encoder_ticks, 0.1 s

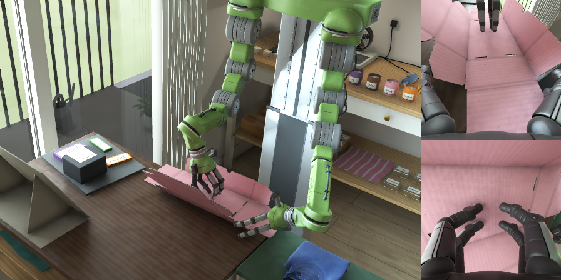R joints -13 -3 44 63 65 -124 -34, 498 -4 904, -3 37 -93, -7 93 37, 27, tips 19 -20 146, 18 22 147, -18 23 147, -18 -22 146. L joints 25 12 48 14 101 -134 19, 499 188 905, -6 -86 -50, -100 7 0, 126, tips 18 101 127, 18 -100 130, -18 -103 129, -18 102 129. Torso joints 784. Base. Camera 1646 827 1968, -69 -51 -51, -62 79 5
1897,2017,2548,2762,2788,639,1664,27,19,-20,146,18,22,147,-18,23,147,-18,-22,146,2337,2180,2598,2203,3195,526,2268,126,18,101,127,18,-100,130,-18,-103,129,-18,102,129,784,0,0,2048

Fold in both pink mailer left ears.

1897,2024,2533,2757,2778,656,1651,30,19,-23,147,18,22,146,-18,23,147,-18,-23,146,2328,2141,2626,2221,3200,531,2263,126,18,102,127,18,-102,128,-18,-102,129,-18,103,128,783,0,0,2048
